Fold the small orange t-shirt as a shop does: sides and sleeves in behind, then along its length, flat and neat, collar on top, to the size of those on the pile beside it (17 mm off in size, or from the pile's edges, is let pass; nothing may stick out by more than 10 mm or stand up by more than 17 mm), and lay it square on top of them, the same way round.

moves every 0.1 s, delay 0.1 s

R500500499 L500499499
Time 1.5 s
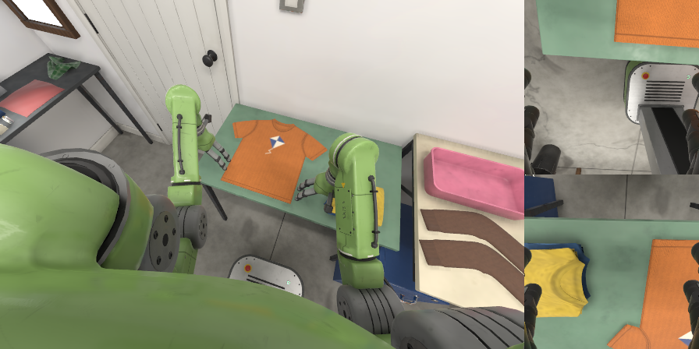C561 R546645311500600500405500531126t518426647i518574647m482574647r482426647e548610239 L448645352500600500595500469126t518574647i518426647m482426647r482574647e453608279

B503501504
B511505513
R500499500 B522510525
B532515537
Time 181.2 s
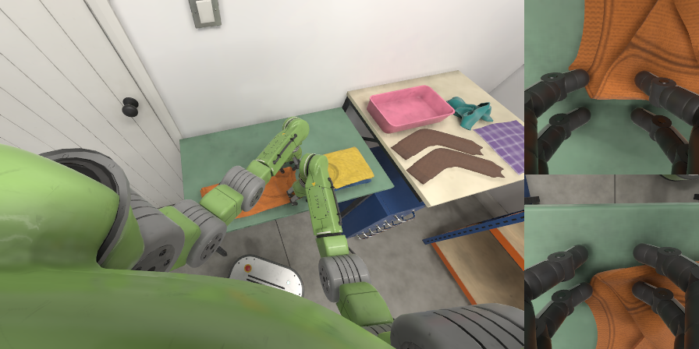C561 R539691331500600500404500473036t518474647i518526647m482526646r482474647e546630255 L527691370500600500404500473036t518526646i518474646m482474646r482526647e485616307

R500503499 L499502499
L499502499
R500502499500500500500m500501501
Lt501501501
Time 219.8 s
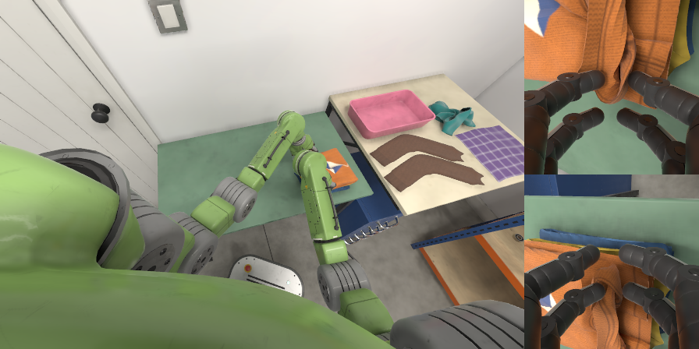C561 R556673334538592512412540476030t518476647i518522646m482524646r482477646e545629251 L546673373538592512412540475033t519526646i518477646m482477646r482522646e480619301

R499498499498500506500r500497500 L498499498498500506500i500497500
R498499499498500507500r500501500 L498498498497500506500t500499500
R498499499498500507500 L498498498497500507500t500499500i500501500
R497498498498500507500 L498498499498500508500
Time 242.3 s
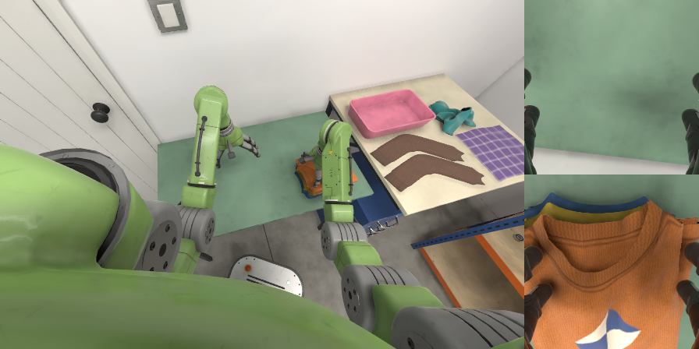C561 R552673356497600508471491595115t518436647i518567647m482567647r482437647e550629275 L475644353514599504404514478126t519574646i518426647m482426647r482574647e457610279

R500485499499500499500
R500484499497500499500
R500483499497500499500
R500481499497500499500
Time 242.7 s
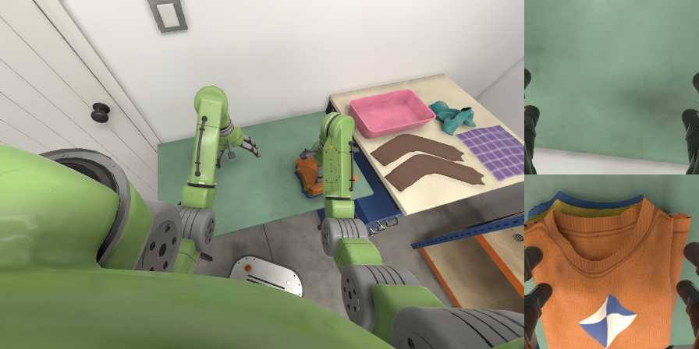C561 R552666355498600506470494595115t518436647i518567647m482567647r482436647e550627278 L475644353514599504404514478126t519574646i518426647m482426647r482574647e457610279

R499482498496500499500
R499483498497500499500
R500486498498500499500
R500489498498500500500
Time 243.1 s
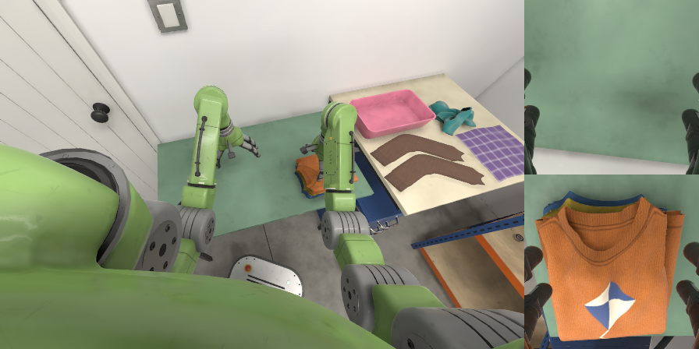C561 R552659355500600502470498595115t518436647i518567647m482567647r482436647e550623281 L475644353514599504404514478126t519574646i518426647m482426647r482574647e457610279

R500493498
hold
hold
hold
R500502497498500499500
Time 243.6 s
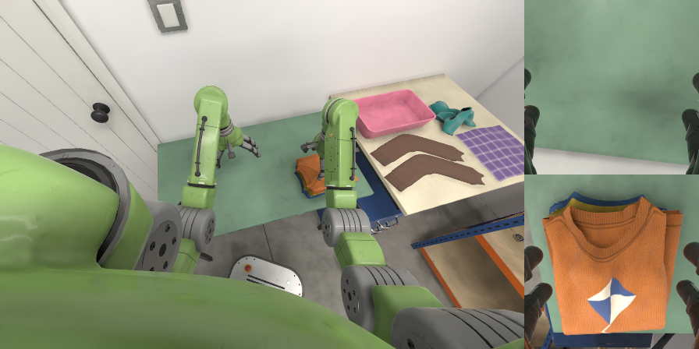C561 R552658355500600500470500596115t518436647i518567647m482567647r482436647e550622282 L475644353514599504404514478126t519574646i518426647m482426647r482574647e457610279

R501505495497500498500
R502507494496500498500
R502508494496500499500
R502509493495500499500
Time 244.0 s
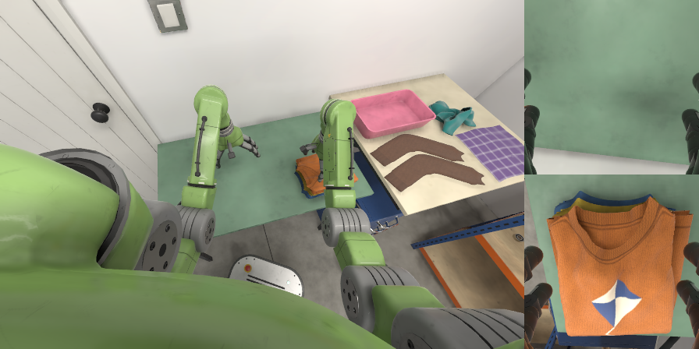C561 R552660353502600495470505595115t518436647i518567647m482567647r482436647e549621282 L475644353514599504404514478126t519574646i518426647m482426647r482574647e457610279

R502511493494500498500
R502512494493500497500
R501512496493500497500
R501512497495500498500
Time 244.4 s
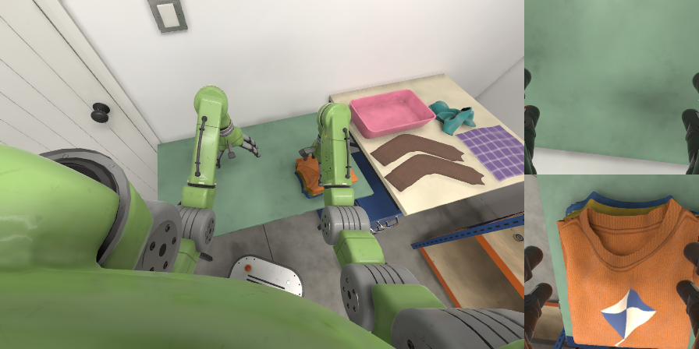C561 R553665351505599486471515594115t518436647i518567647m482567647r482436647e549620284 L475644353514599504404514478126t519574646i518426647m482426647r482574647e457610279

R500512498
R500512498499500500500
R500510499
R500509499
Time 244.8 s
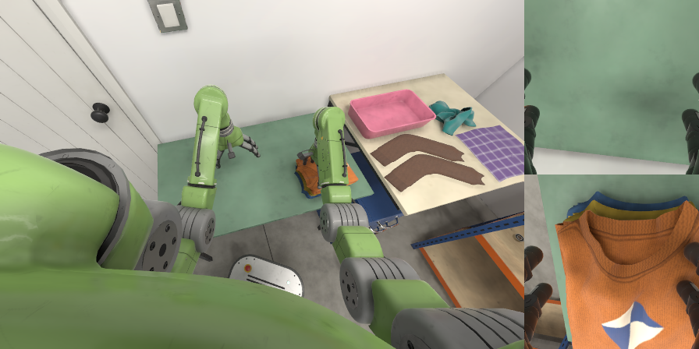C561 R553671350506598481471520594115t518436647i518567647m482567647r482436647e549621285 L475644353514599504404514478126t519574646i518426647m482426647r482574647e457610279

R500508500
R500507499
R500505499
R500502500
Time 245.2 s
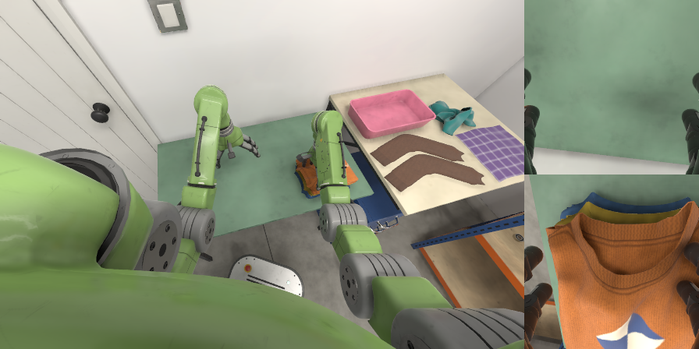C561 R553675350506598482471519594115t518436647i518567647m482567647r482436647e549622285 L475644353514599504404514478126t519574646i518426647m482426647r482574647e457610279

R500501500
R499501501
R499501502
R499500503
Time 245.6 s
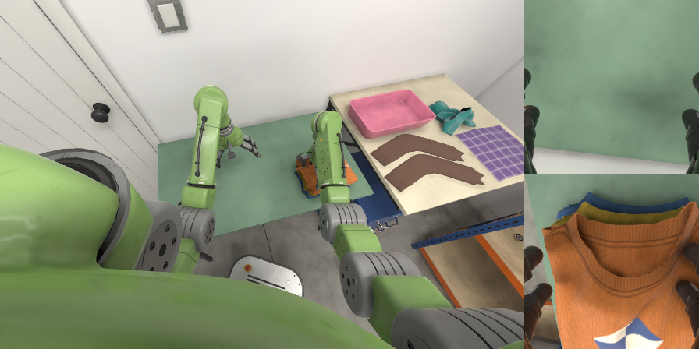C561 R553675352506598482471519594114t518436647i518566647m482566647r482436647e549622286 L475644353514599504404514478126t519574646i518426647m482426647r482574647e457610279

R498500503
R498500503
R499500503
R499500502
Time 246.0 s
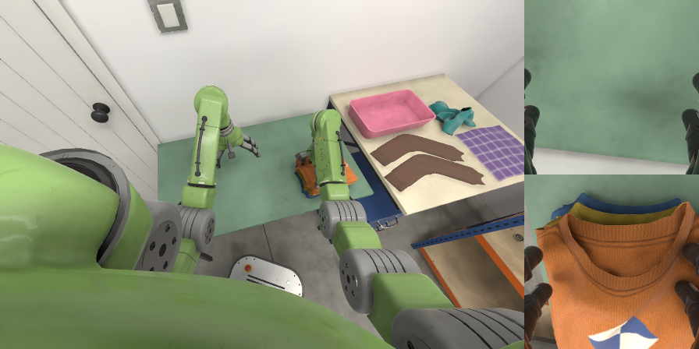C561 R552675353506598482471519594114t518436647i518566647m482566647r482436647e548621288 L475644353514599504404514478126t519574646i518426647m482426647r482574647e457610279

R499500501
hold
hold
hold
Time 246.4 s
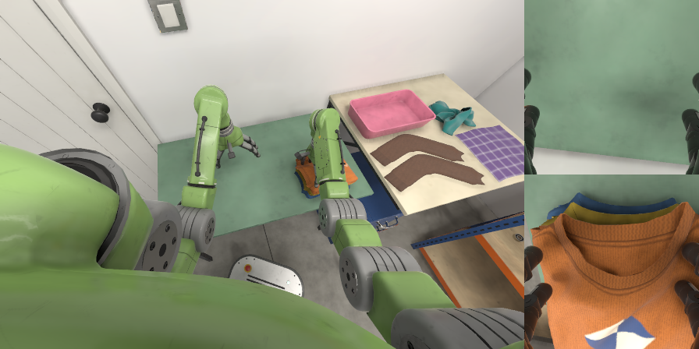C561 R552675354506598482471519594114t518436647i518566647m482565647r482436647e548620288 L475644353514599504404514478126t519574646i518426647m482426647r482574647e457610279

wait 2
R500500500
R499500502
R499500502
R500500501
R500498501
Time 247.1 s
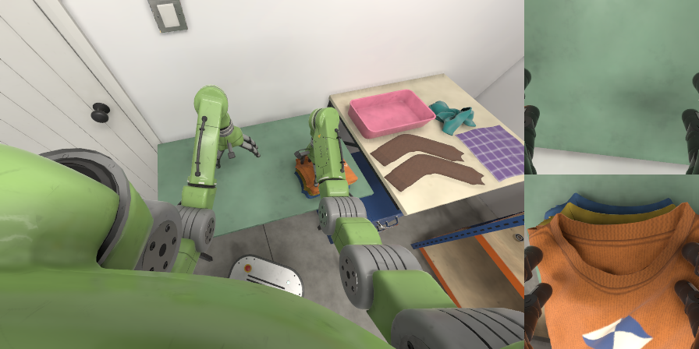C561 R552675355506598482471519594114t518436647i518565647m482565647r482436647e548619289 L475644353514599504404514478126t519574646i518426647m482426647r482574647e457610279

R500496500
R500494500
R500492499
R500489499
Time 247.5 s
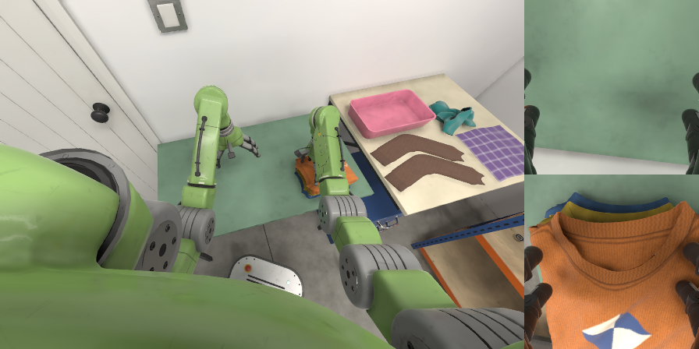C561 R551673355506598482471519594115t518436647i518566647m482566647r482436647e548619289 L475644353514599504404514478126t519574646i518426647m482426647r482574647e457610279

R500487499
R500485498502500501500
R500484498504500501500
R500483497506500502500
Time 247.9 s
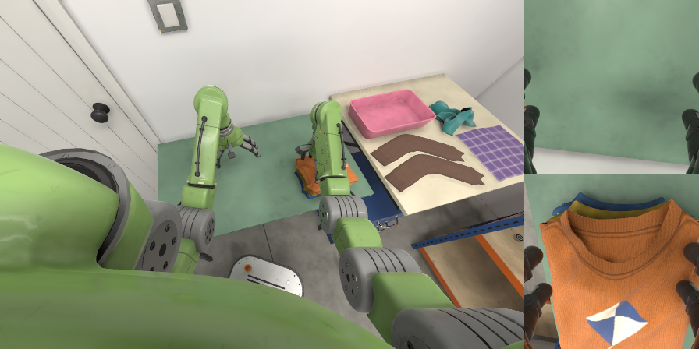C561 R551667355505599485471516594115t518436647i518567647m482567647r482436647e548618288 L475644353514599504404514478126t519574646i518426647m482426647r482574647e457610279

R499482496507500503500
R498482496507500503500
R498483496507500502500
R498486496506500502500
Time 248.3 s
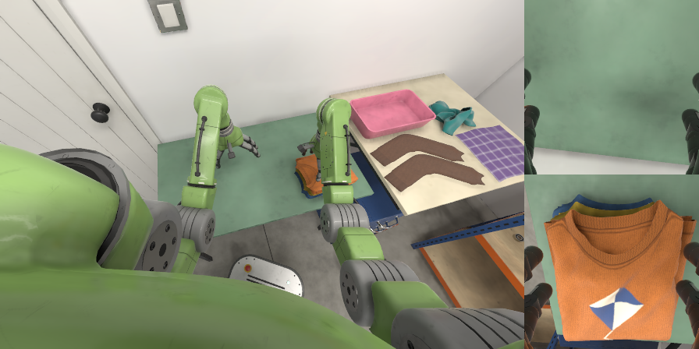C561 R550659355501600496470504595115t518436647i518567647m482567647r482436647e549621283 L475644353514599504404514478126t519574646i518426647m482426647r482574647e457610279

R499489497504500501500
R500493498
hold
hold
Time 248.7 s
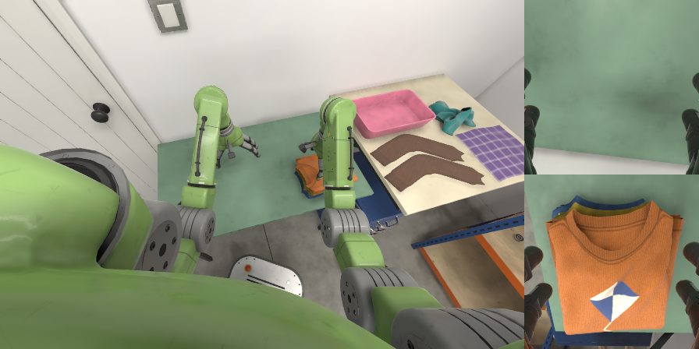C561 R550656354501600500470500595115t518436647i518567647m482567647r482436647e549621282 L475644353514599504404514478126t519574646i518426647m482426647r482574647e457610279

hold
R500499499
Rt500506502i500498501m500498501r500502501
Rt500531508i500483506m500487505r500513505
Rt500557506i500468509m500463510r500535509
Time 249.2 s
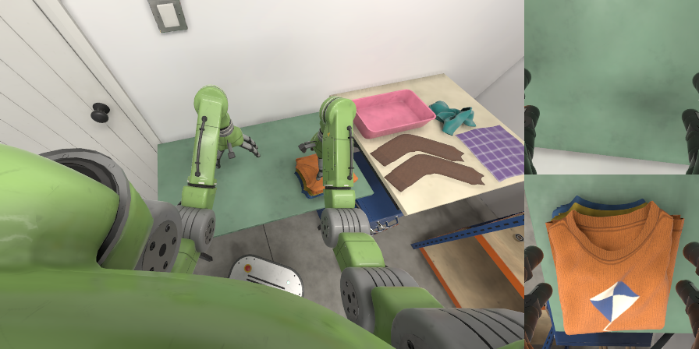C561 R550656354501600500470500596110t518440648i518566647m482566648r482438648e549621282 L475644353514599504404514478126t519574646i518426647m482426647r482574647e457610279

Rt500575493i500455508m500450507r500545508
Rt500573477i500455502m500454502r500541503
Rt500549476i500475501m500476500r500522500
Rt500522487i500488499m500493500r500507500
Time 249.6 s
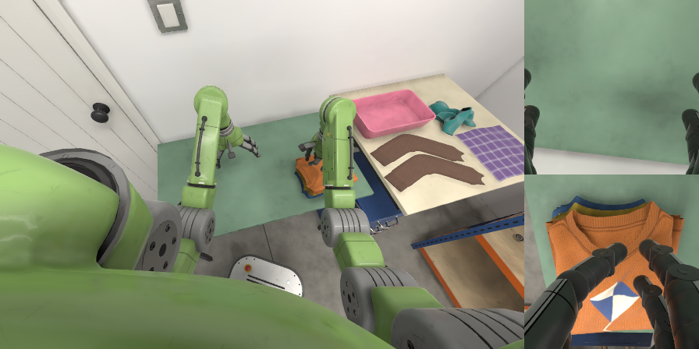C561 R550656354501600500470500596000t518520645i518528657m482516656r482482656e549621282 L475644353514599504404514478126t519574646i518426647m482426647r482574647e457610279

Rt500509493i500480498m500488497r500513497
Rt500507493i500431467m500449468r500555464
Rt500498493i500420405m500438406r500563401
Rt500490489i500459368m500477369r500519367
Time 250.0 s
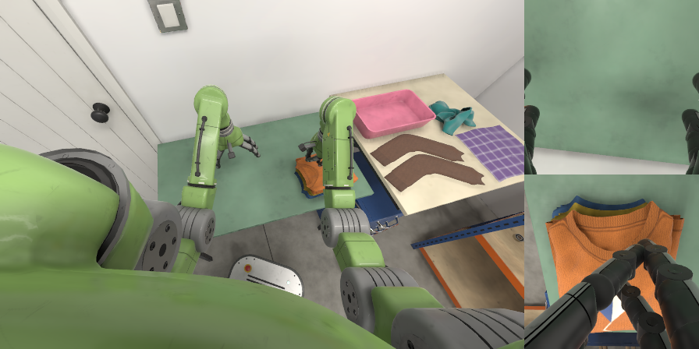C561 R550656354501600500470500596000t518515647i518521656m482505653r482496653e549621282 L475644353514599504404514478126t519574646i518426647m482426647r482574647e457610279

Rt500494487i500478368m500486368r500508367
Rt500503490m500487369r500507368
Rt500508492i500496374m500488370r500506368
Rt500510492m500489371
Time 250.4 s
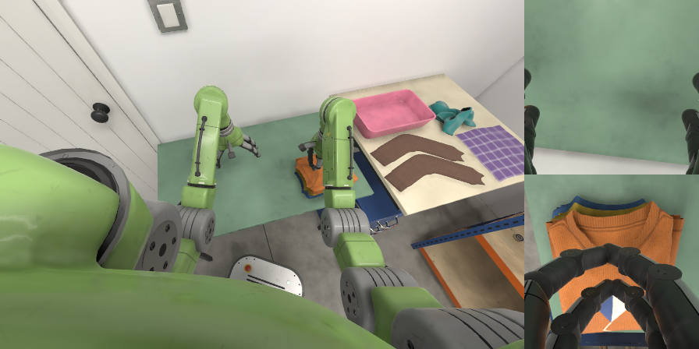C561 R550656354501600500470500596000t518492642i518498648m482505650r482496649e549621282 L475644353514599504404514478126t519574646i518426647m482426647r482574647e457610279

Rt500510493i500500376m500490372r500505371
R503499499i500503378m500491374r500504372
R509500498t500512495i500505379m500492377r500503375
R514501498t500511495i500506379m500493381r500502379
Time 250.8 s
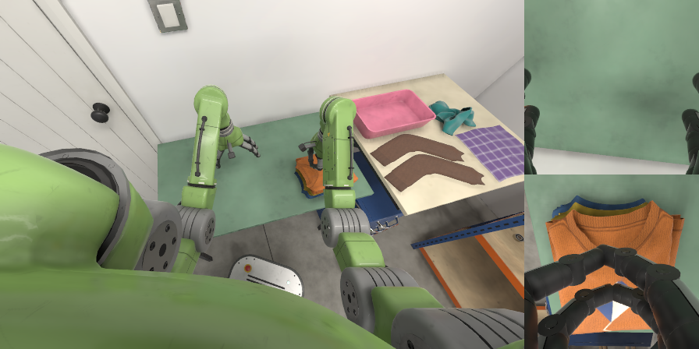C561 R551656354501600500470500595000t518489638i518494646m482505638r482497637e549621282 L475644353514599504404514478126t519574646i518426647m482426647r482574647e457610279

R517502498m500494388r500502386
R519503498m500491393r500505393
R521504497m500495399
R521504498t500514495m500491414r500503423
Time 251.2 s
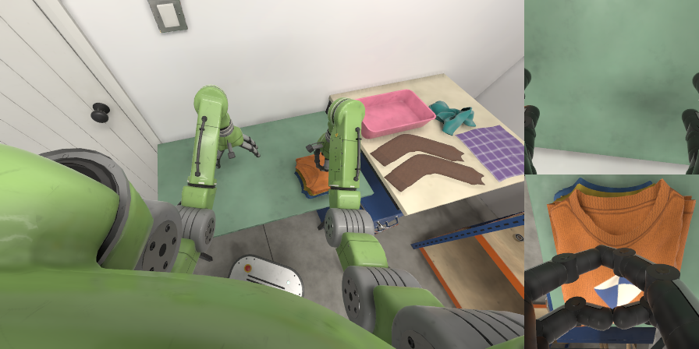C561 R558658354500600500470500595000t518485638i518492644m482506606r482503582e553622281 L475644353514599504404514478126t519574646i518426647m482426647r482574647e457610279

R521504498m500497417r500491451
R521506497t500515496m500500416
R520507497t500513496m500505416r500484474
R519508498t500514497m500510418
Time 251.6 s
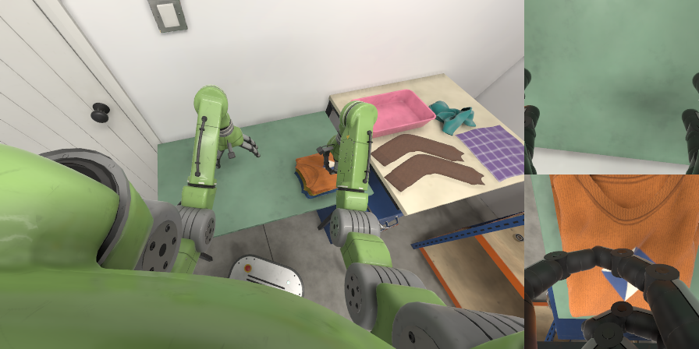C561 R568661353500600500470500595000t518481638i518489642m482488603r482511548e556623281 L475644353514599504404514478126t519574646i518426647m482426647r482574647e457610279

R517508498t500518494i500511382m500512419r500487474
R514509498r500486474
R510510498r500485475
R508511498r500487474
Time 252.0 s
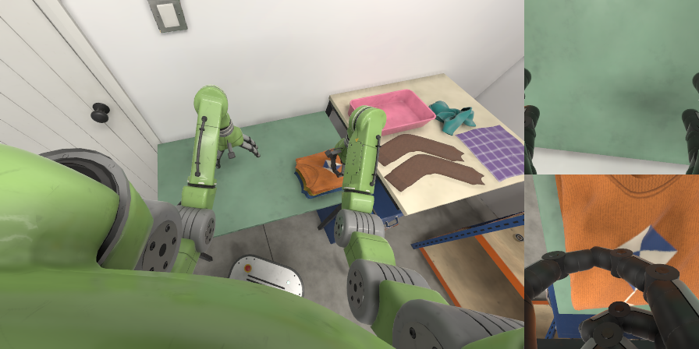C561 R574665353500600500470501596000t518481637i518489641m482487602r482511548e559624280 L475644353514599504404514478126t519574646i518426647m482426647r482574647e457610279

R507513498t500518495r500486474
R505514498t500518497r500485475
R503513498r500487474
R501512498t500515498i500511382
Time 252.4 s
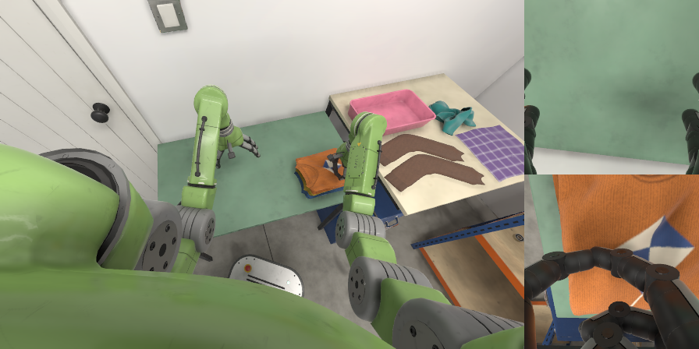C561 R577671352500600499470501595000t518481638i518489642m482487602r482511548e559626279 L475644353514599504404514478126t519574646i518426647m482426647r482574647e457610279

R500511499t500517496r500485475
R500510499t500518496m500513419r500487474
R500509499t500519498i500510381m500511419r500488475
R500508499t500520498i500508381m500510419
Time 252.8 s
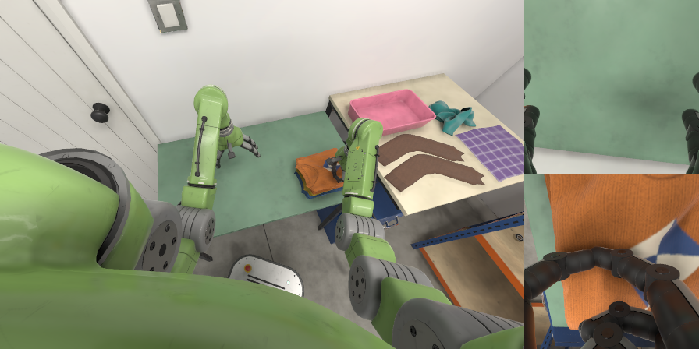C561 R577676352501600500470501596000t518482638i518490642m482487602r482511548e559627278 L475644353514599504404514478126t519574646i518426647m482426647r482574647e457610279

R500507499t501520499i500507381m500509419r500491474
R500506499t501521498i500510380m500508419
R500505499t500519496i500518380m500507419r500490475
R500504499t500518497i500522378r500493474
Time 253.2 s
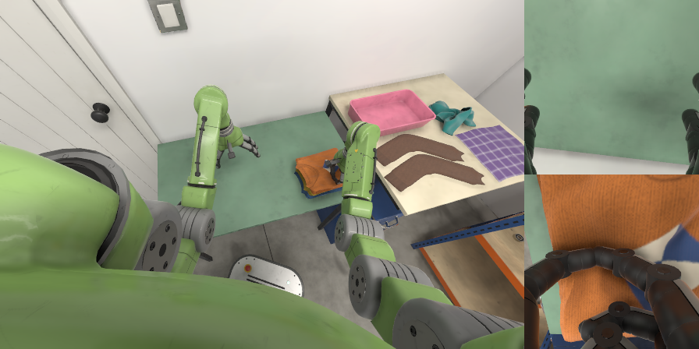C561 R577679353501600500470500595000t518483640i518491642m482487602r482511548e559627278 L475644353514599504404514478126t519574646i518426647m482426647r482574647e457610279

Rt500519496m500507419
Rt500520496m500506419r500491475
Ri500521378r500493474
hold
R500501498t500519498r500492475
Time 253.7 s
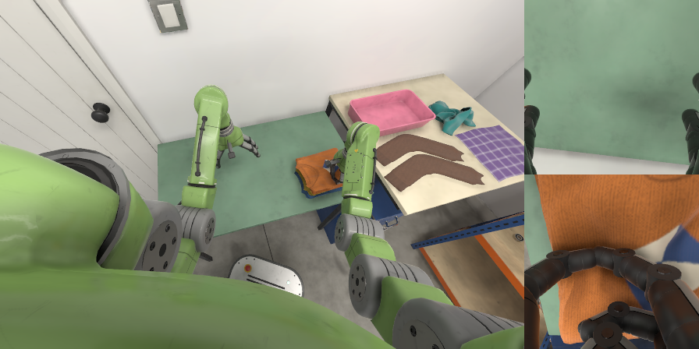C561 R578679353500600500470500595000t518483640i518491642m482486602r482511548e560627279 L475644354514599504404514478126t519574646i518426647m482426647r482574647e457610280

R500498498t500520497r500494474
R500495499t500524496i500520378m500505419
R499491499t501524495r500492475
R499487499t501519497r500494474
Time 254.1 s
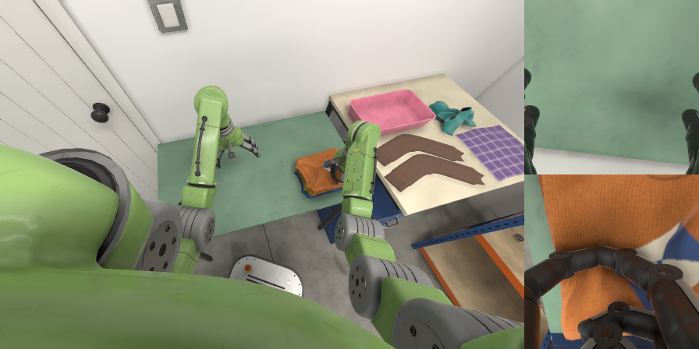C561 R577677352500600500470500595000t518487641i518494644m482486602r482511548e559627278 L475644353514599504404514478126t519574646i518426647m482426647r482574647e457610279

R499484499t500519497
R499483498i500504376r500492475
R499482498t500519496i500500377r500494474
R497481498i500498377
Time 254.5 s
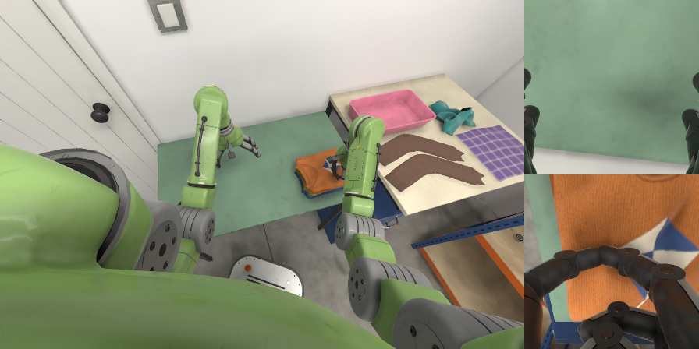C561 R577670352501600500470500595000t518488641i518495644m482486602r482511548e559626279 L475644353514599504404514478126t519574646i518426647m482426647r482574647e457610279

R493480498t500517496m500506419r500492475
R489481497i500499378m500507419r500493474
R485482495500500501500t500516496r500492475
R483483494t500515496i500500378m500508419r500490475
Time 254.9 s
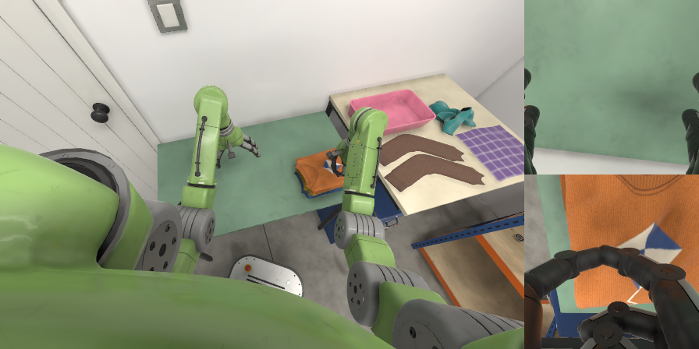C561 R572662351500600500470500595000t518488641i518495644m482486602r482511548e558624279 L475644353514599504404514478126t519574646i518426647m482426647r482574647e457610279

R483484494i500501378m500509419r500491475
R485486495t500514496i500502378m500510419r500490475
R487489496t500513496r500488476
R491493497i500503378m500511419r500489475
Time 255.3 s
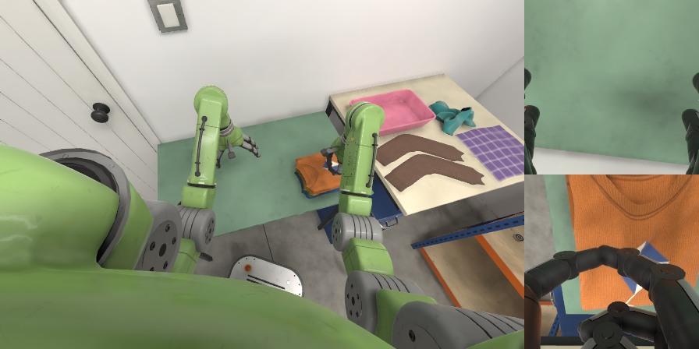C561 R566656349500600501470499595000t518487640i518494644m482486602r482511548e555622278 L475644353514599504404514478126t519574646i518426647m482426647r482574647e457610279

R496497498t500513496i500505379m500512418r500488475
Rt500514495r500486476
Rt500515494i500508380m500513418r500487475
Rt501513496i500508380
Rt501507500i500498385m500506425r500494478
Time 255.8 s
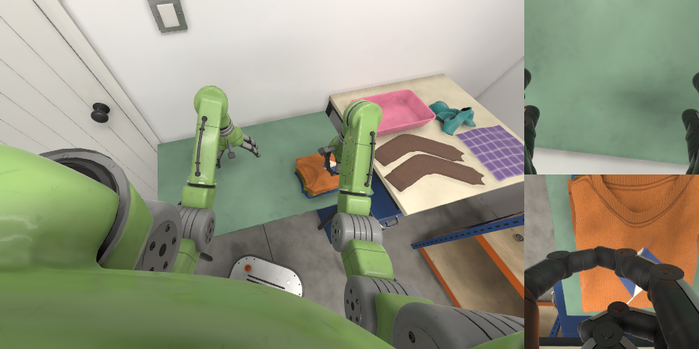C561 R565655349500600500470500596000t518483638i518491641m482486602r482511548e555621278 L475644353514599504404514478126t519574646i518426647m482426647r482574647e457610279

Rt500489509i500474416m500483448r500514498
Rt500472512i500475461m500483496r500522546
Rt500451506i500518506m500520538r500489591
Rt500460500i500595557m500585545r500425604
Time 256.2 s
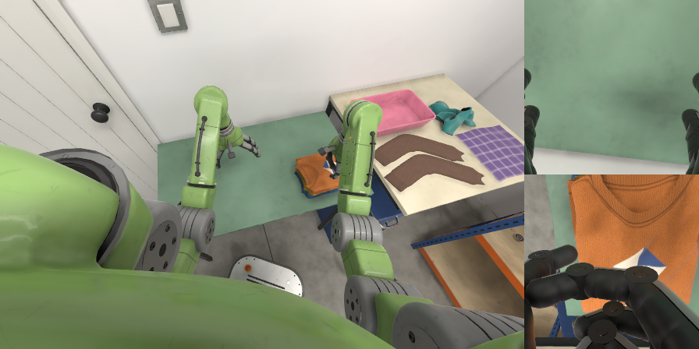C561 R565655349500600500470500596003t518449652i518468609m482483618r482518569e555621278 L475644353514599504404514478126t519574646i518426647m482426647r482574647e457610279

Rt500471493i500611536m500597527r500410579
Rt500490496i500583504m500569501r500410530
Rt500497498i500537491r500460493
Rt500501500i500511496m500508497r500483494
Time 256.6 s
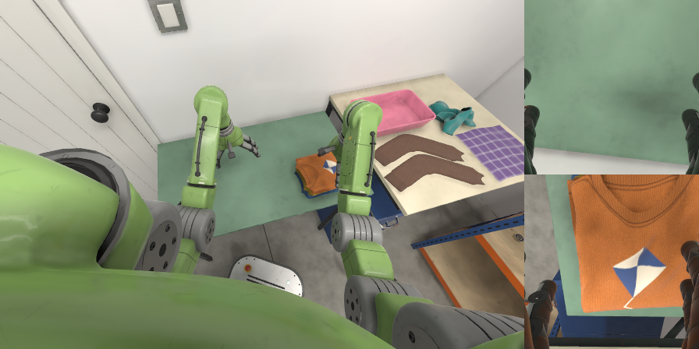C561 R565655349500600500470500596126t518421646i518575647m482578646r482430649e555621278 L475644353514599504404514478126t519574646i518426647m482426647r482574647e457610279

R499498497i500502499m500500499r500492497
R498496496501500500500i500499500m500498500r500496499
R496495494502499500500t500501500m500498500r500500501
R494493493502499501500t500502500i500499500m500499500
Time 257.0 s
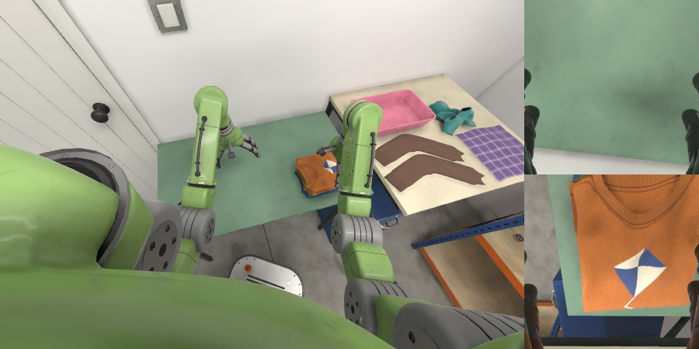C561 R564654348500600502470498595126t518423646i518576647m482577646r482422647e554621276 L475644353514599504404514478126t519574646i518426647m482426647r482574647e457610279

R492493491502499501500i500499500r500502500
R492492490503499501500m500499501
R491491490503499501500t500501500m500499500r500501499
R491491490503499501500
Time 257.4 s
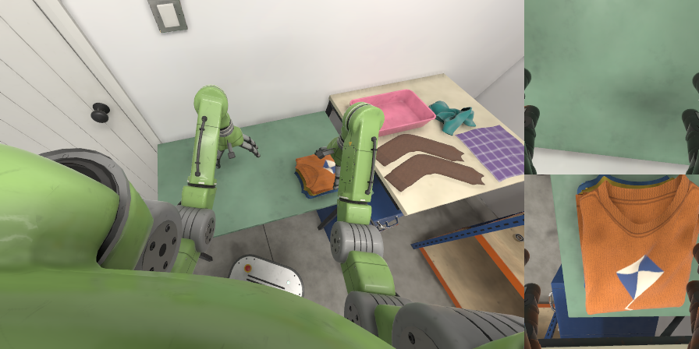C561 R560651344498600506468494595126t518425646i518575647m482576646r482425647e553620271 L475644353514599504404514478126t519574646i518426647m482426647r482574647e457610279

R491491490503499501500m500499500
R491492490503499501500
R492492490503499501500i500499500m500499500
R493493491502499501500
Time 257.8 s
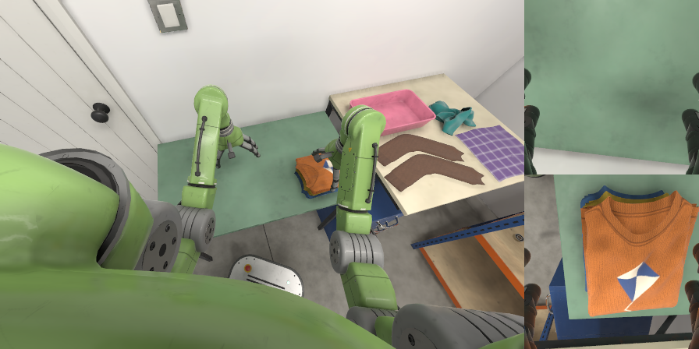C561 R556647341497599511467489594126t518426646i518574647m482575646r482426646e551621266 L475644353514599504404514478126t519574646i518426647m482426647r482574647e457610279

R494494493502499501500
R495495494502499501500
R496496495
hold
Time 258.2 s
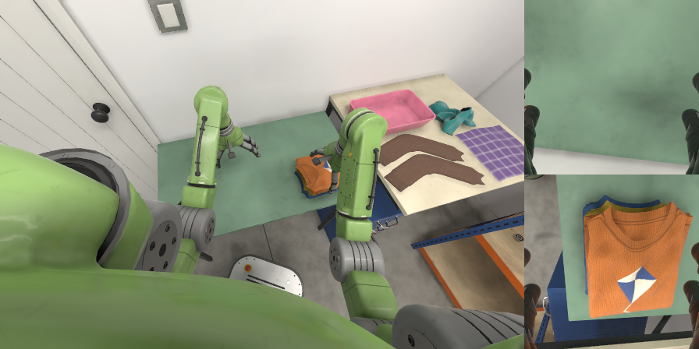C561 R554645338496599514466486593126t518426646i518574647m482574646r482426646e551620263 L475644353514599504404514478126t519574646i518426647m482426647r482574647e457610279

R500500499
hold
hold
R502500501t500507500i500495499m500494500r500506500
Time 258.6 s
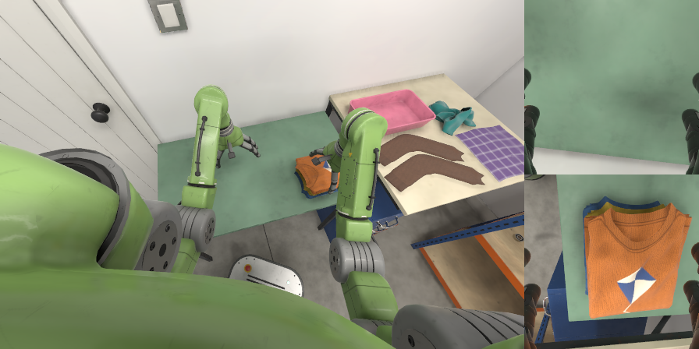C561 R554645338496599513466486593126t518426646i518574647m482574646r482426646e551620263 L475644353514599504404514478126t519574646i518426647m482426647r482574647e457610279

R504501503t500512500i500489499m500488500r500512500
R506503505t500512500i500489500m500488500r500512500e502497506
R507503506499500499500t500509500i500489500m500489500r500511500e502496506
R508503506t500506500i500488500m500488500r500511500e503497508
